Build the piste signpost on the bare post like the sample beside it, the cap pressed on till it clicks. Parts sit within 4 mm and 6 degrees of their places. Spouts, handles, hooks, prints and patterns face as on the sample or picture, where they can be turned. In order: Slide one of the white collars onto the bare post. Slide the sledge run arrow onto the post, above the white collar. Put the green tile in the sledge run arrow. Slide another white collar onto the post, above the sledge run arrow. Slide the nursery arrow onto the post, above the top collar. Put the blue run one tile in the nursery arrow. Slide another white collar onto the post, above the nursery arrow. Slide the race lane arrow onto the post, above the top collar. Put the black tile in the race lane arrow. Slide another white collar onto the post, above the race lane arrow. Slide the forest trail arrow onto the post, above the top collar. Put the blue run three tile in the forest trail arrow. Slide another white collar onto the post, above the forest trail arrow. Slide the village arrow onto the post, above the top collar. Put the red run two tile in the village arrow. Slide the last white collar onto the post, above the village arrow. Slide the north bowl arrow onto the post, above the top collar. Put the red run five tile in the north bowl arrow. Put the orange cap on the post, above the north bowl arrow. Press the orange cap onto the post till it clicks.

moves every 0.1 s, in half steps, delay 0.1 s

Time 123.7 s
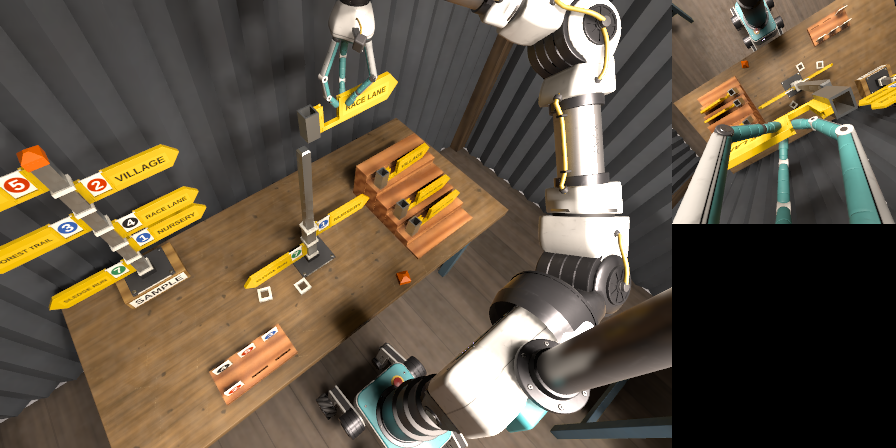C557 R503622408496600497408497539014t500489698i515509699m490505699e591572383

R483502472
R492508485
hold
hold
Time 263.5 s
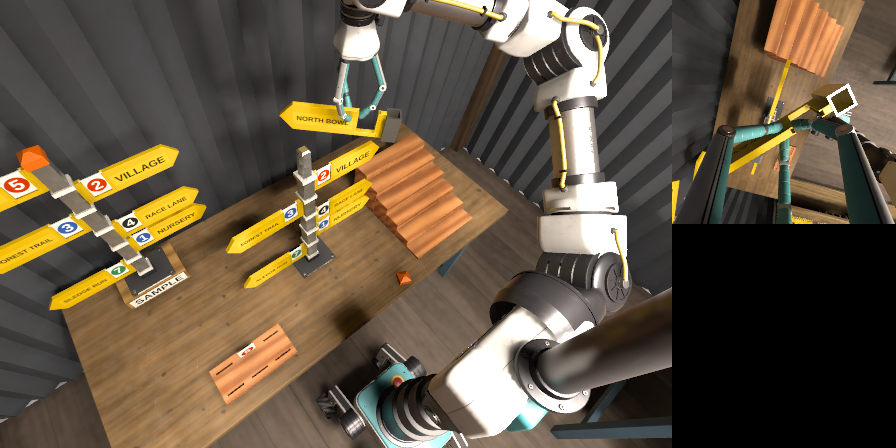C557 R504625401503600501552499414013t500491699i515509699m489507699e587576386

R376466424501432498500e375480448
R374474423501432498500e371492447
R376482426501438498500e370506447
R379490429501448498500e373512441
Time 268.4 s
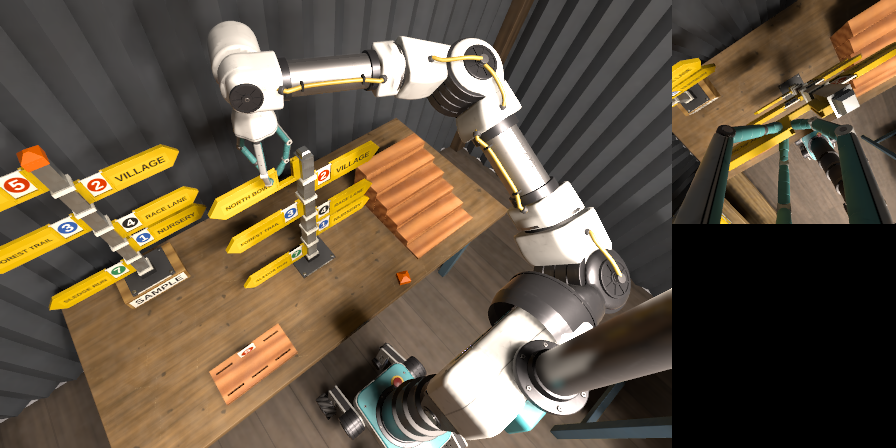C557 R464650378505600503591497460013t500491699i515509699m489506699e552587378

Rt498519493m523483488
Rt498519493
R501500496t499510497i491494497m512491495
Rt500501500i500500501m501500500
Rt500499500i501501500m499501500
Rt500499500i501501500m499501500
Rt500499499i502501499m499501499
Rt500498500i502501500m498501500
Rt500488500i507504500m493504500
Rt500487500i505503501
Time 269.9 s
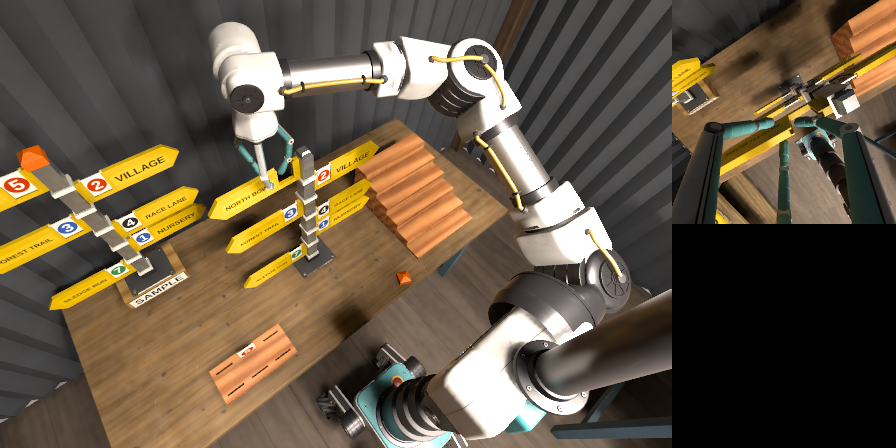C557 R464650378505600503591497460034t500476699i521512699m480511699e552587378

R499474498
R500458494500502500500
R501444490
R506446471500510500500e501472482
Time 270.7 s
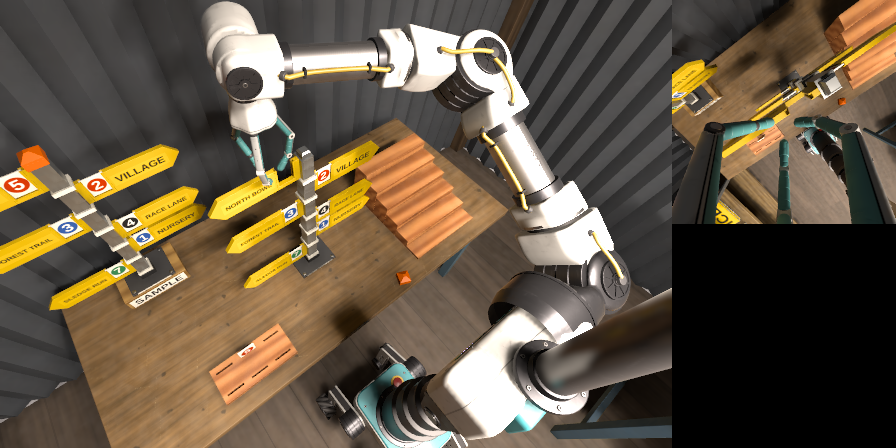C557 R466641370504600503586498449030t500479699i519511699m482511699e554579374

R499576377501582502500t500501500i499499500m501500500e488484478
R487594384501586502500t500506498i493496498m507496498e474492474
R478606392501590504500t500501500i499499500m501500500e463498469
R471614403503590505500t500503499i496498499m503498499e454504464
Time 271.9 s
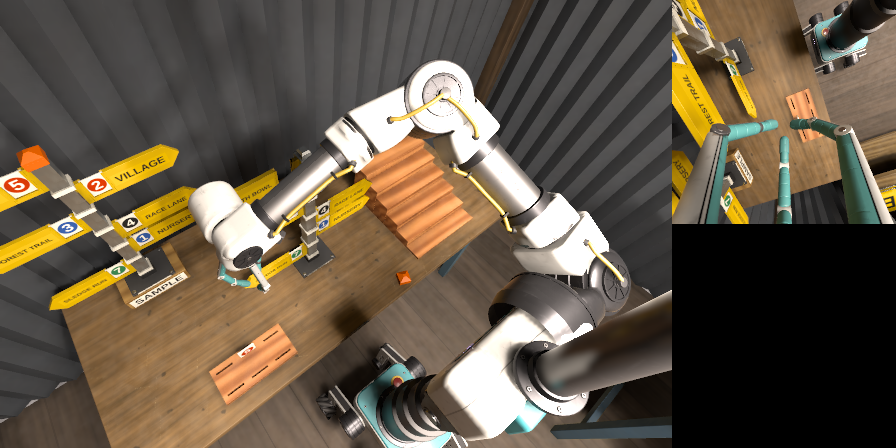C557 R453692328503600501464502407021t500483699i514509699m486509699e530586355

R454634443501590504500e436634499
R456634442501590504500e444648501
R458634442501590504500e452656499
R462634442501588504500e462664494
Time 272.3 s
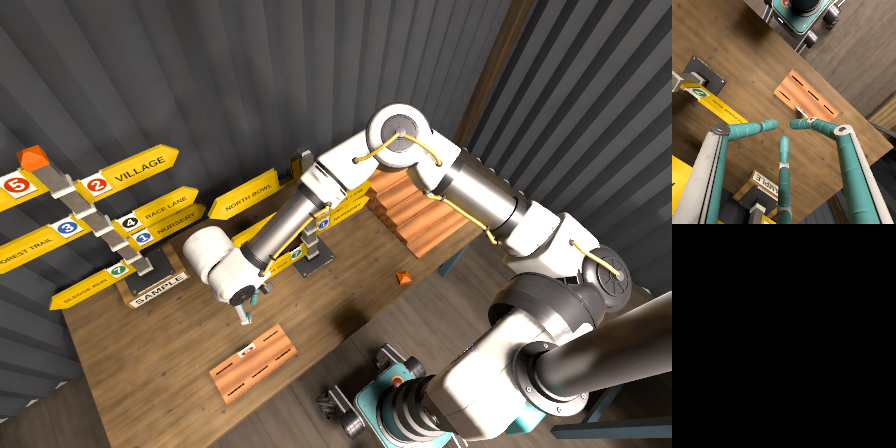C557 R446714319502600501425502434021t500483699i514509699m485509699e521608354

R468634443501586504500e469670485
R473626449499576504500e480666482
R481614455499560504500e491654481
R489592466499542502500e499628481
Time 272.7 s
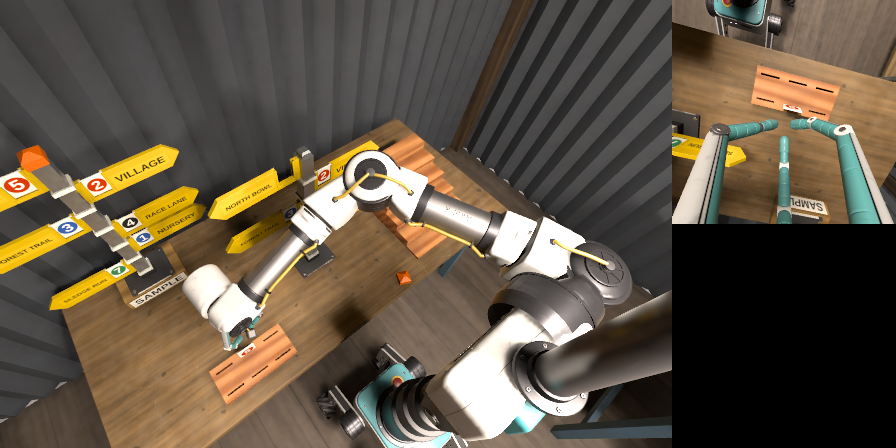C557 R441734311501600500404501473021t500483699i514509699m485509699e516633351

R496568478501524502500e506596487
R499542487501514502500e505562491
R500522494
hold
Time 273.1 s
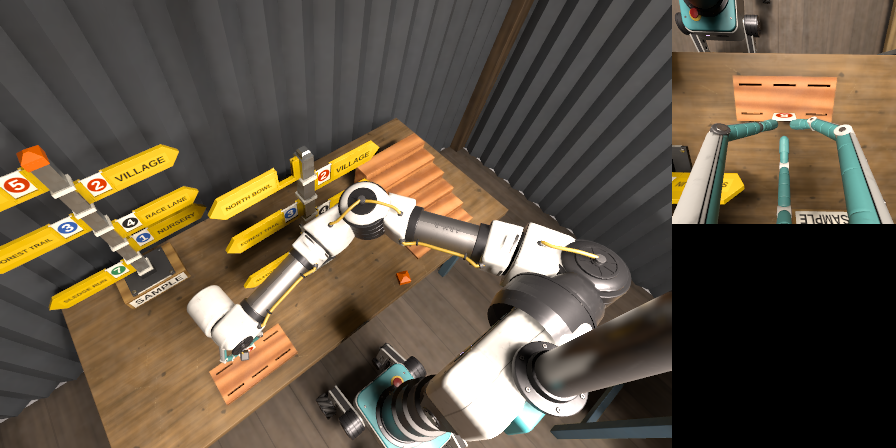C557 R439745307500600500401500488021t500483699i514509699m485509699e517646349

R500502500500500500500
hold
hold
hold
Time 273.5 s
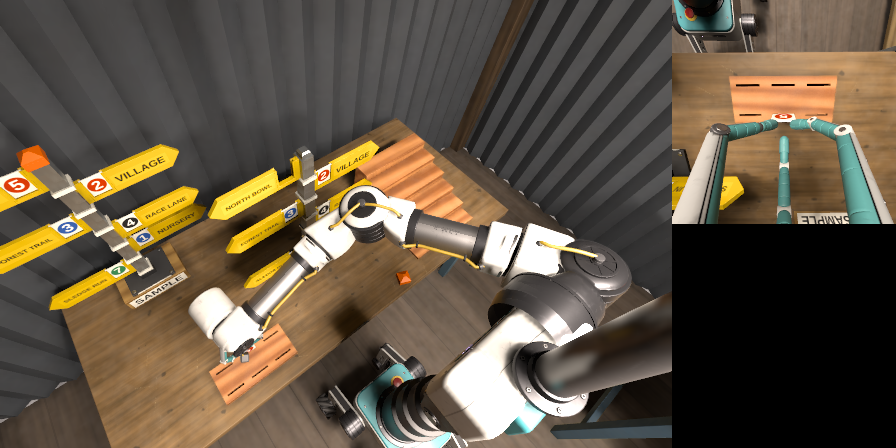C557 R439746307500600500401500488021t500483699i514509699m485509699e517646349

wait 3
R502498501
hold
hold
R502512501
R502530501
R502548501e503542488
R502558501e510558488
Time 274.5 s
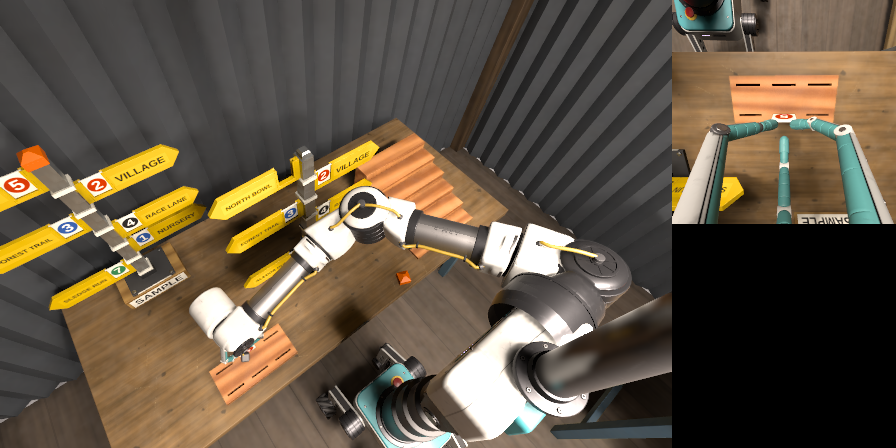C557 R439749308500600500401500488021t500483699i514509699m485509699e517649349

R502562501e510560486
R502558501501500502500t500503500i498498500m502499500
R502548501t500505500i496497500m504497500
R502538499t500505500
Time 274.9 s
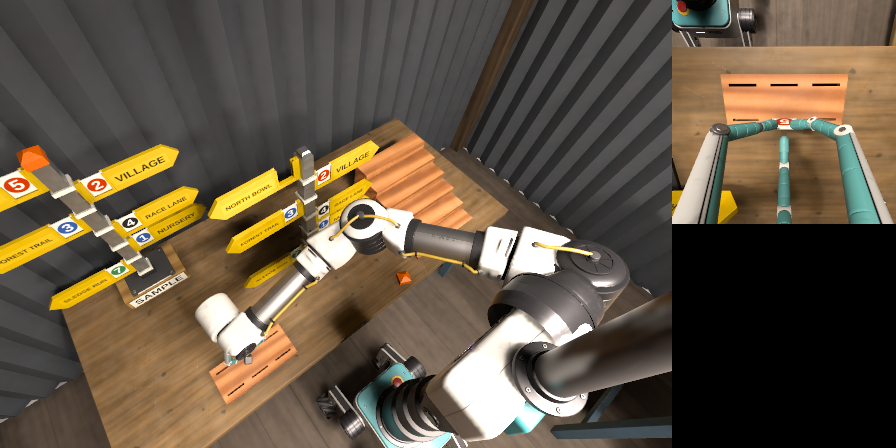C557 R439758308500600500401500488019t500484699i514508699m486508699e518657347

Rt500505500i496498500m504497500
Rt500505500i496498500m504498500
R501502498t500505500i496498500m504498500
Rt500505500i496498500m504498500
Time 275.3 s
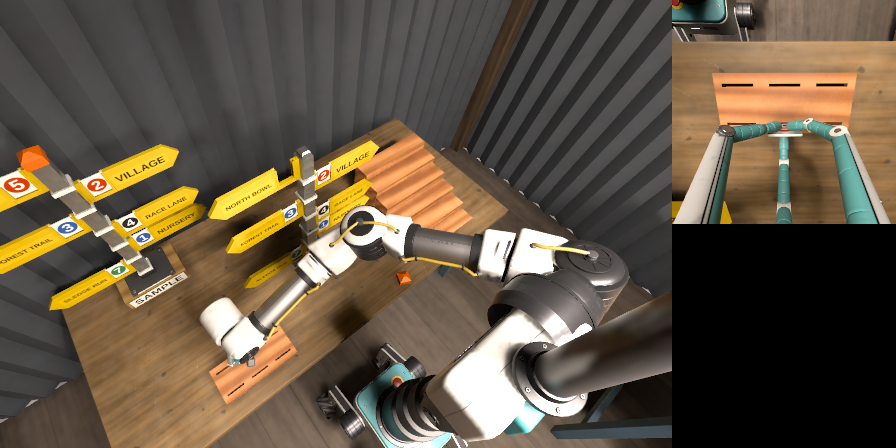C557 R439762308499600500401499488007t500491700i509505699m491505699e518659346

Rt500499500i496497500m499500500
Rt500499500i495497500
Rt500503499i498500499m503498499
Rt500508498i493497497m510495497
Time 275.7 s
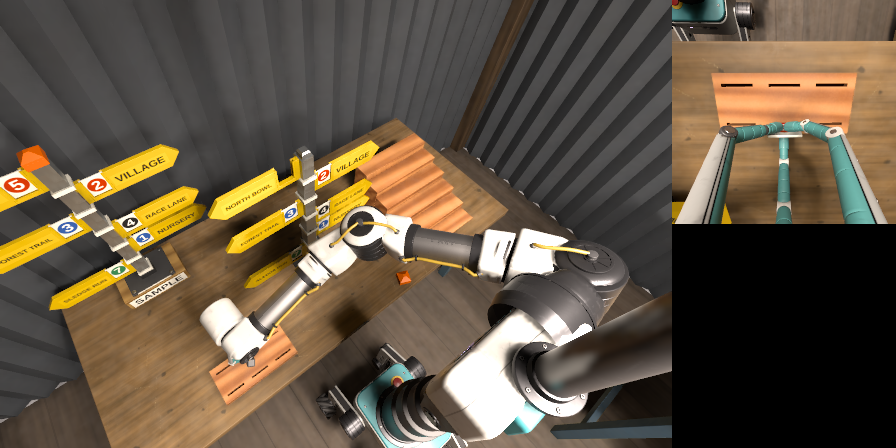C557 R439762308499600500401499488005t500491700i505502700m490506700e518659346

Rt500512496i488494494m516491494
Rt500513495i485492493m518490493
Ri485492493
hold
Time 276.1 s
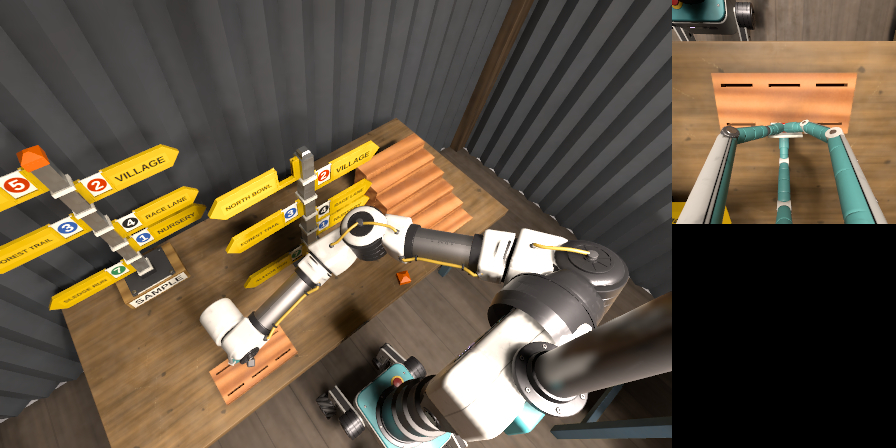C557 R439762308499600500401499488000t500495699i505502699m492505700e518659346

hold
R502482501
R502464501
R501440502
R502422507
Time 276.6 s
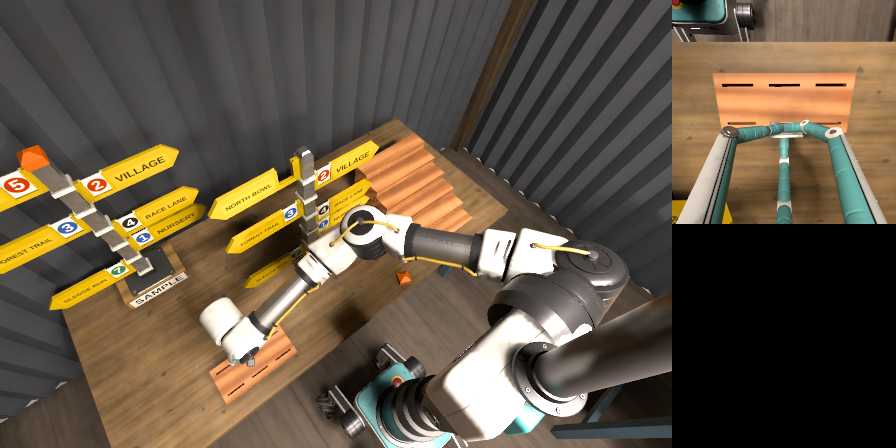C557 R439759308499600500401499488000t500495699i505502699m492505700e519657347

R508402523501500498500e504442538
R516384540503500497500m516489492e509428550
R524372555e519420564
R533368561503500497500e528420570
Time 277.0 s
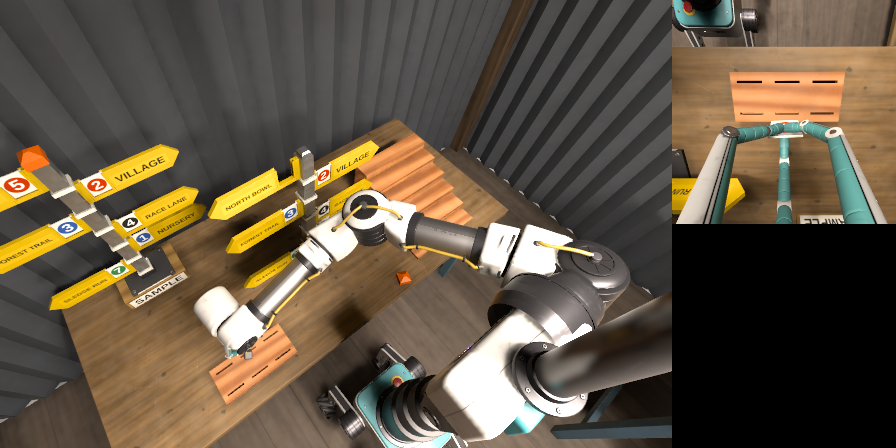C557 R441745312500600501401500488000t500495699i505502699m492505700e520647355

R538366565503500497500e532422569
R542366564e535422566
R545366562503500497500e542422564
R547366563503500497500e542420558
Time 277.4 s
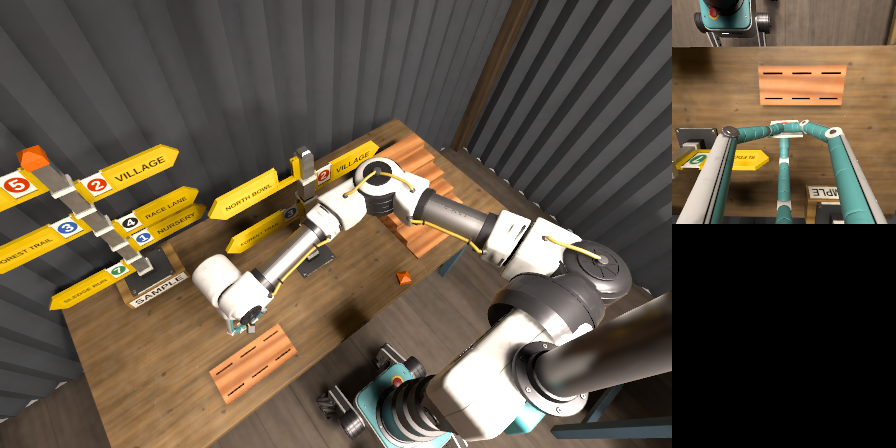C557 R446724322501600503401501488000t500495699i505502699m492505700e526634366

R549368564504500495500
R549368562
R547368561504500495500
R547368561
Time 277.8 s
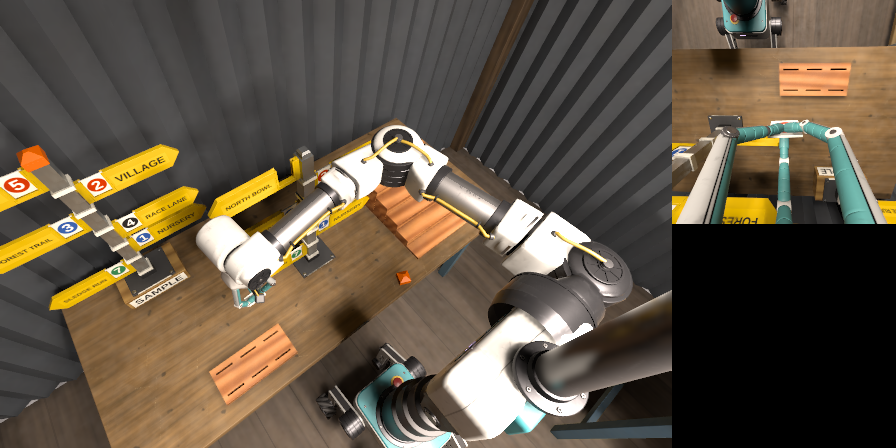C557 R454704332502600504401503488000t500495699i505502699m492505700e533623374

R547368561504500495500
R545368562e552430531
R543368562e547426524
R540366565504500495500
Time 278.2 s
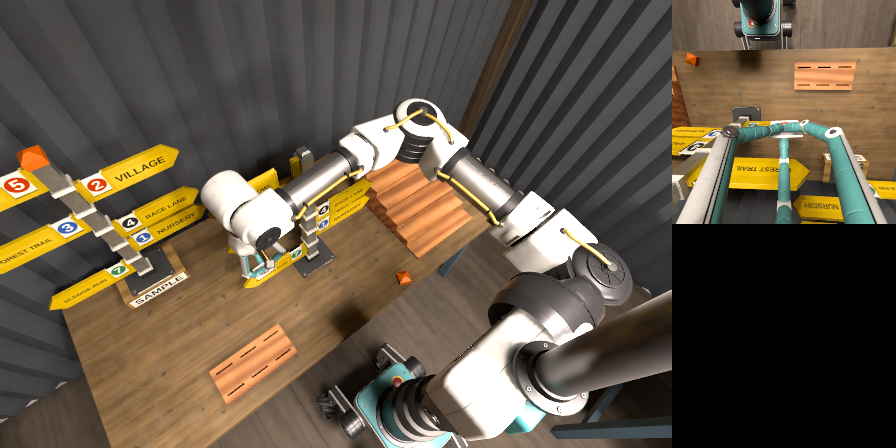C557 R461683343504600506401505488000t500495699i505502699m492505700e541612380

R540368565
R537368569504500495500e547410503
R534370570502500494500e547406497
R531370573e546390484
